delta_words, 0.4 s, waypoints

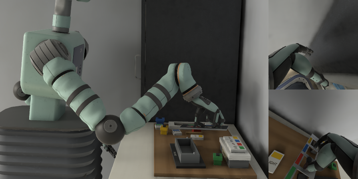R 246 371 1201, 3 100 5, 92 0 -39, 21, tips 14 16 91, 14 60 91, 5 38 53. L -103 627 1660, 59 51 -62, -34 -54 -77, 81, tips 13 10 103, 18 -89 104, 3 -89 105. Base. Camera 1301, 0 20 98, 100 0 0

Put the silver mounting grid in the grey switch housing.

R left 22 up 1 near 22 tipaway 1 ccw 29 close 15t500516494i503484493m500500500 L right 0 tipaway 0 B500500500
